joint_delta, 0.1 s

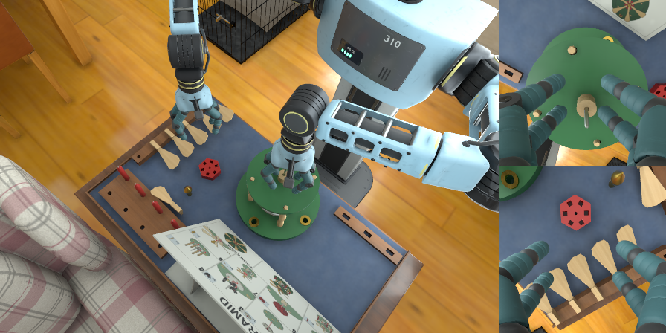R joints 103 65 -105 115 -87 73 -100, 465 -230 153, 15 16 -98, 85 -52 5, 64, tips 19 -40 131, 19 40 131, -19 41 131, -19 -40 131. L joints 112 22 -102 102 -79 85 18, 444 40 208, 13 8 -99, 51 -86 0, 34, tips 19 25 131, 19 -25 131, -19 -25 131, -19 24 131. Torso joints 680. Base. Camera 727 169 884, -34 -28 -90, -68 73 3

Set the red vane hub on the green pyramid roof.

R459371479412489513364501t500500500i500501500m500500500r500499501 L504608510513521506456499t500499500i500499500m500500500r500501500 T499 B500500500
